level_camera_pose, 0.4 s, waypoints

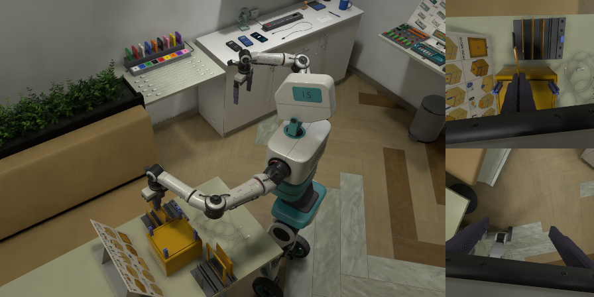R 137 1514 1860, 0 100 0, 55 0 84, 128. L -283 1642 1176, -7 100 1, 74 4 67, 2. Base. Camera 1906, 1 72 69, 100 -2 0
R534878715500600500555500584128 L429911544493600501574504567002 B500500500

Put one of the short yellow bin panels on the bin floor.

L433905509500600500581500558000
